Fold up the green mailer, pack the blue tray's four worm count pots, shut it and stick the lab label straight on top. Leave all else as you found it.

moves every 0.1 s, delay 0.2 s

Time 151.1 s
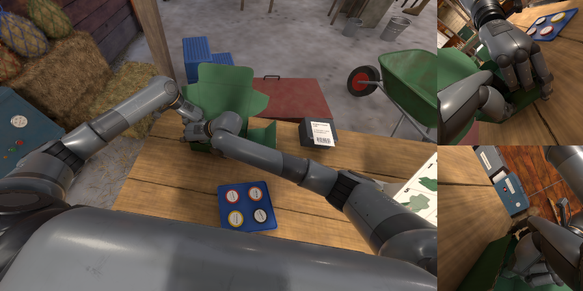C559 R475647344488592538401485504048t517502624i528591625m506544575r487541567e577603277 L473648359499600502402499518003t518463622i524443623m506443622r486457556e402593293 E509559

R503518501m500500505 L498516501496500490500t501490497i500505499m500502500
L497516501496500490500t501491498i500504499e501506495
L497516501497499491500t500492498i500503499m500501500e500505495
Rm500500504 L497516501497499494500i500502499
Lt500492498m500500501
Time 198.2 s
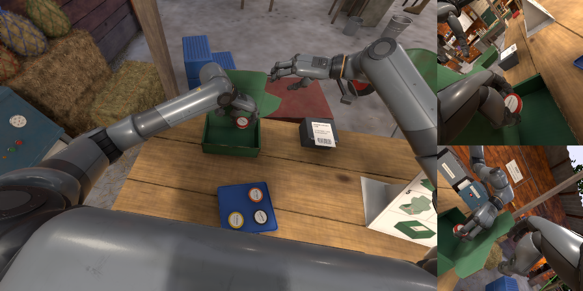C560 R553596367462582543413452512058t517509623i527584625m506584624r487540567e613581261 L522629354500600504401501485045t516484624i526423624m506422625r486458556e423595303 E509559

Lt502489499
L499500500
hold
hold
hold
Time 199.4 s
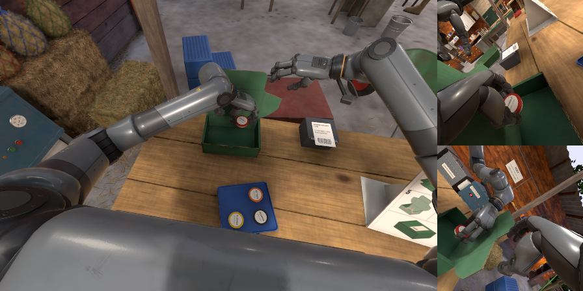C560 R553596367461582543413452512058t517509623i527584625m506584624r487540567e613581261 L522629354501600505401502485045t517484624i526423624m506423625r486458556e423595302 E509559

L500533501
L500534500
L500532500
L500524501
L500517500
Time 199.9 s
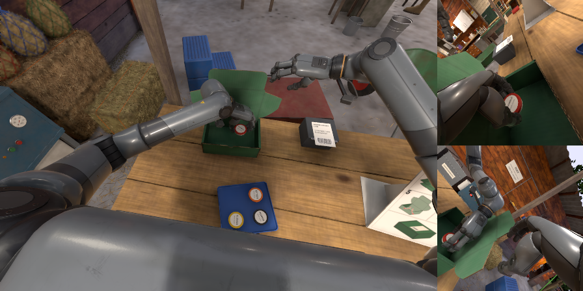C560 R553596367461582543413452512058t517509623i527584625m506584624r487540567e613581261 L522648354501600505401502485045t517484624i526423624m506423625r486458556e425600299 E509559

L500513500
L500511499t500491499i500504500m500504499
L500507500t500497500i500501500m500501500
L500502500t500501500i500499500m500499500
Lt500501500i500499500m500499500
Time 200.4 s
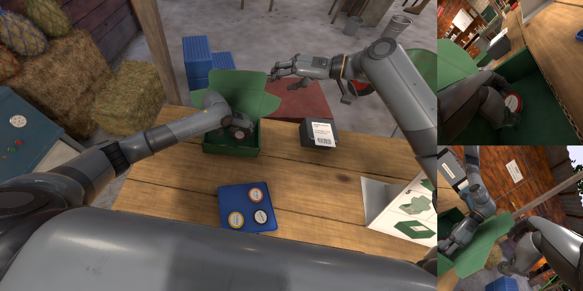C560 R553596367461582543413452512058t517509623i527584625m506584624r487540567e613581261 L522655354501600505401502485046t517485624i526423625m506422625r486458556e426602298 E509559

Lt500502500i500498500m500498500
Lt500502500i500498500m500498500
Lt500504500i500496500m500496500r500501502
Lr500501505
Li500497500r500501505
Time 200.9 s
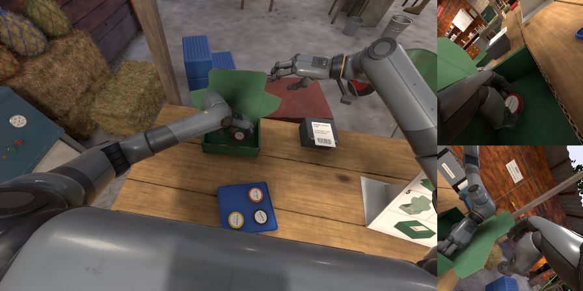C560 R553596367461582543413452512058t517509623i527584625m506584624r487540567e613581261 L522655354501600505401502485052t517488624i527420625m506419625r487458557e426602298 E509559

Lr500501506
Lr500501505
Lr500501504
Lr500500503
Lt500499500
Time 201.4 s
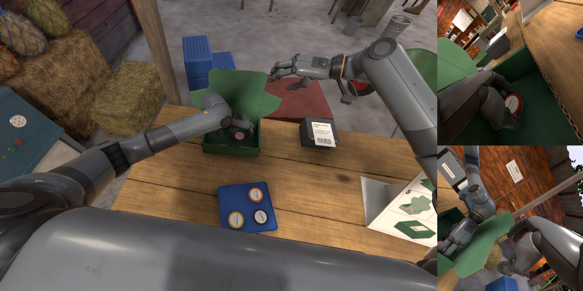C560 R553596367461582543413452512058t517509623i527584625m506584624r487540567e613581261 L522655354501600505401502485056t517490624i527417625m506417625r487460565e426602298 E509559

Lr500500501
hold
hold
hold
L501500500
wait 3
L500485500
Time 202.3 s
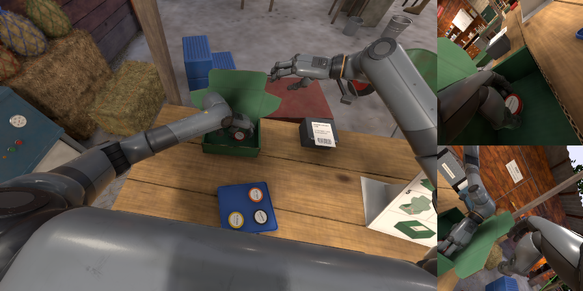C560 R553596367461582543413452512058t517509623i527584625m506584624r487540567e613581261 L522655355501600505401502485056t517489624i527417625m506417625r487460567e426602298 E509559

L500468500t500501500i500499500m500499500
L499455500
L499451497t500502500i500498500m500498500
L499457486499503501500i500499500m500499500
L498470472499505501500
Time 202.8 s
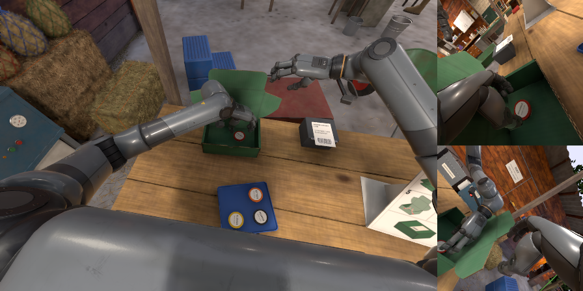C560 R553596367461582543413452512058t517509623i527584625m506584624r487540567e613581261 L522635353501600506401502486058t517491624i527416625m506416625r487460567e424598301 E509559

L495487459499507500500
L494502450499509500500
L494509447499510500500
L495510446499511500500
L495510446498511501500
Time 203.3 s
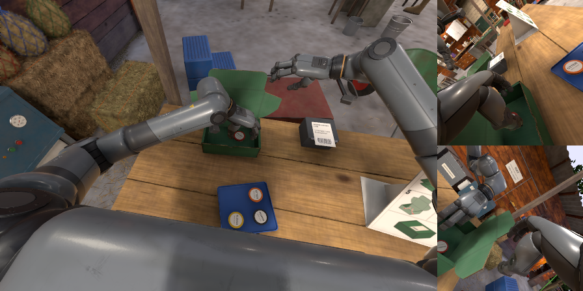C560 R553596367461582543413452512058t517509623i527584625m506584624r487540567e613581261 L520632332501600504400501499059t517491624i527416625m506415625r487460567e415599295 E509559

R501500500 L495510447498510501500
L495509447499510500500e489508481
L495509446499510500500e490508481
L495509446498510501500e491507482
L495510447498510501500
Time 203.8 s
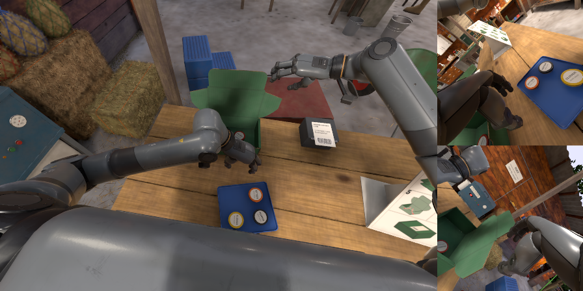C560 R553596367461582543413452512058t517509623i527584625m506584624r487540567e613581261 L516638299501600502402500520059t517491624i527416625m506415625r487460567e408602285 E509559

L495510447499510500500
L495509449499510500500
L496507458499508500500e497508483
L497505469499506500500e504518469
L499503480499504500500e509523458
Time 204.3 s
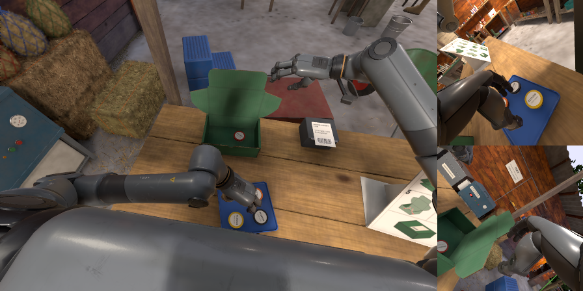C560 R553596367461582543413452512058t517509623i527584625m506584624r487540567e613581261 L513642275501600501407500536059t517491624i527416625m506415625r487460567e404606276 E509559

L499502487e511520459
L499501493500501501500e507511476
hold
hold
hold
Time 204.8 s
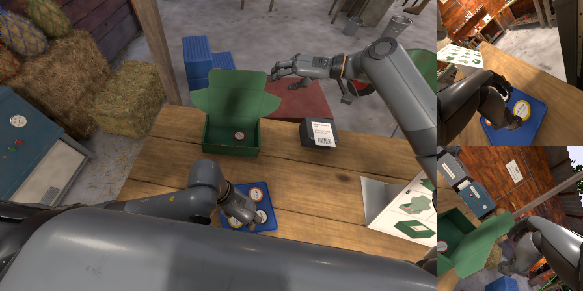C560 R553596367461582543413452512058t517509623i527584625m506584624r487540567e613581261 L513643269500600500408500540059t517491624i527416625m506415625r487460567e408614261 E509559

L499511500
L499521499
L499522499
L500519500
L500517501
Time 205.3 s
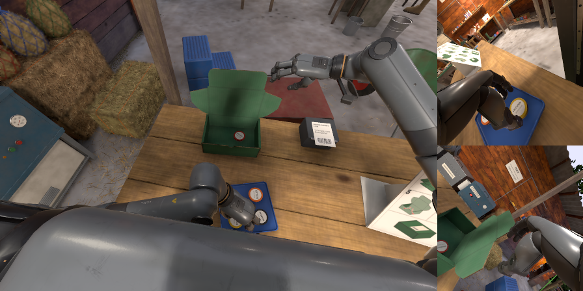C560 R553596367461582543413452512058t517509623i527584625m506584624r487540567e613581261 L512651269500600500408500539059t517491624i527416625m506415625r487460567e407613259 E509559

L500515500
L500509499
hold
hold
Lt500498500i500503500m500503500
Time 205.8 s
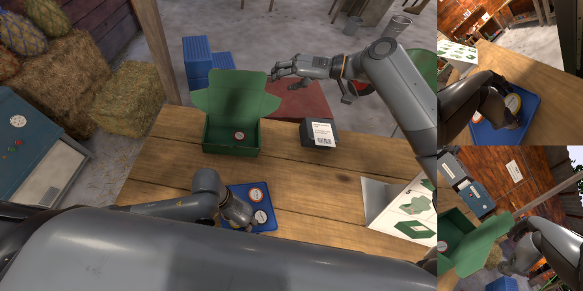C560 R553596367461582543413452512058t517509623i527584625m506584624r487540567e613581261 L512656269500600500408500540059t517491624i527416625m506415625r487460567e406613258 E509559

Lt500496500i500505500m500505500
Lm500505500
Lt500496500i500505500m500505500
Lt500497500i500505500m500505500
Lt500496500i500505500m500505500
Lt500501500i500505500m500501500
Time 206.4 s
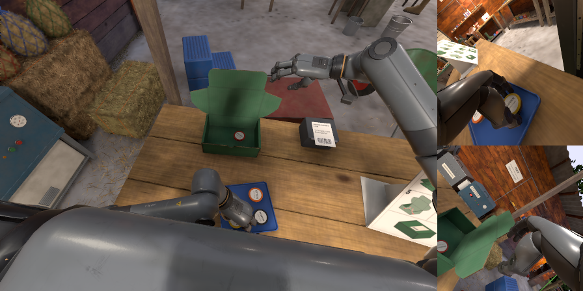C560 R553596367461582543413452512058t517509623i527584625m506584624r487540567e613581261 L512656269500600500408500539048t517487624i526422625m506422625r487460567e406613258 E509559

Lt500499500i500501500m500501500
Lt500494499i500502500m500503499r500500499
Lt500489498i500503499m500505498r500500497
Lt501488498i500504499
Lt501488499i500506499m500507499r500500497
Lm500507499r500500497
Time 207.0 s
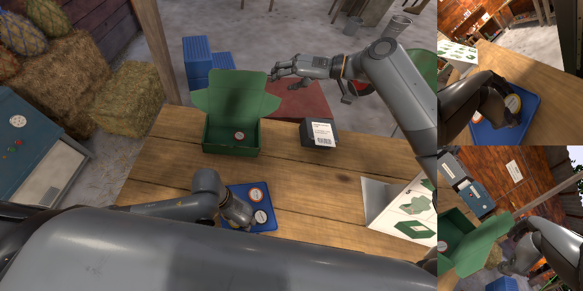C560 R553596367461582543413452512058t517509623i527584625m506584624r487540567e613581261 L512656269500600500408500539045t517486623i526424625m506424624r487460564e406613258 E509559

Lr500500497
Lr500500497
hold
Lr500500497e495493518
Le490483538
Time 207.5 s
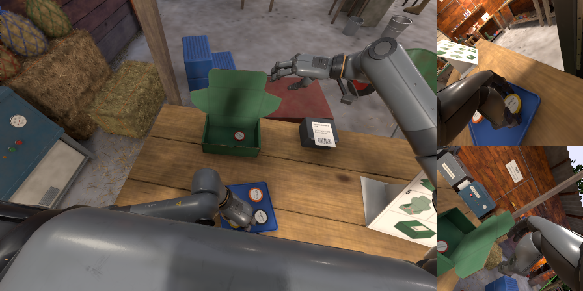C560 R553596367461582543413452512058t517509623i527584625m506584624r487540567e613581261 L512656269500600500408500539045t517486624i526425625m506424625r487460560e406613258 E509559

Le490478545
Lr500499499e493476544
Le497475543
Le500474541
L499500500r500499499e503473539
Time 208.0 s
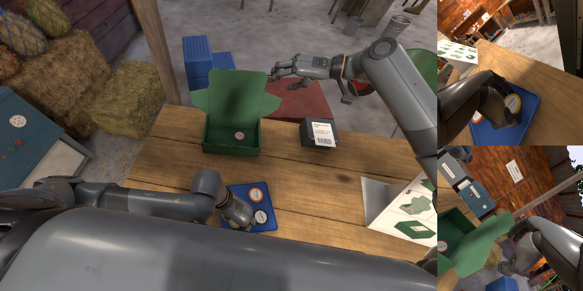C560 R553596367462582543413452512058t517509623i527584625m506584624r487540567e613581261 L513656269500600500408500539045t517486624i526425625m506424625r487459558e403602280 E509559

Le506472537
Le508472534
Le511472531
Le513472529
Le515472528
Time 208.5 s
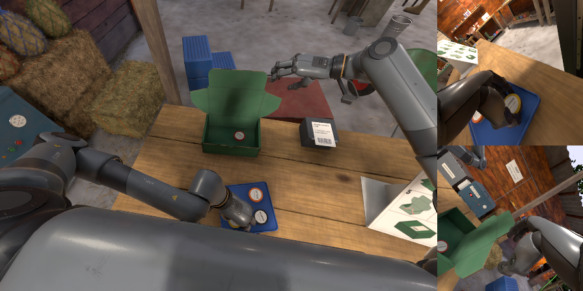C560 R553596367462582543413452512058t517509623i527584625m506584624r487540567e613581261 L513656269500600500408500539045t517486624i526425625m506424625r487458557e407588299 E509559

L499501500e516472526
Le517474523
Le519476520
Le519476518
Le520477516
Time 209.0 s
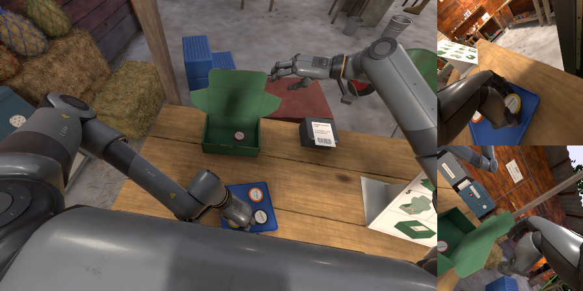C560 R553596367461582543413452512058t517509623i527584625m506584624r487540567e613581261 L512656269500600500408500539045t517486624i526425625m506424625r487458557e416573313 E509559

Le520478514
Le520480512
Le521481510
Le519482509
Le519484507
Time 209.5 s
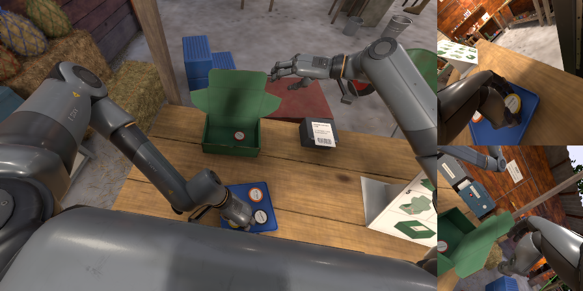C560 R553596367461582543413452512058t517509623i527584625m506584624r487540567e613581261 L512656269500600500408500540045t517486624i526425625m506424625r487458557e427562320 E509559

Le519485506
Le518486505
L499493500
L499481501e507476503
L500469501e505465501
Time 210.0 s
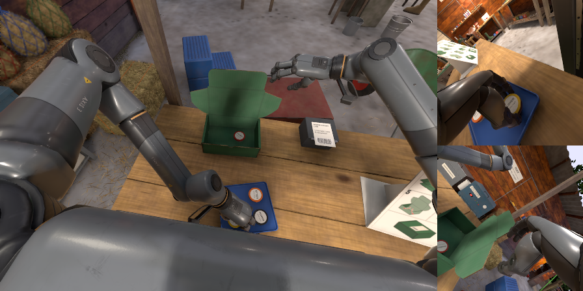C560 R553596367461582543413452512058t517509623i527584625m506584624r487540567e612581261 L512655269500600500408500540045t517486624i526425625m506424625r487458557e435553322 E509559

L501460500e502459498
L501457507500499501500e496452495
L502458518500497501500
L504469532500495500500
L505484544500493500500
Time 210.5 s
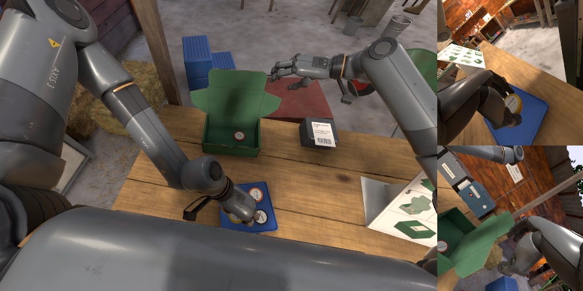C560 R553596367461582543413452512058t517509623i527584625m506584624r487540567e613581261 L513635272500600500407500538044t517486624i526426624m506424625r487458557e434530321 E509559

L505495551500492500500
L505499552500492500500
L505499552500492500500
L505499552500492500500
L505499552501492500500
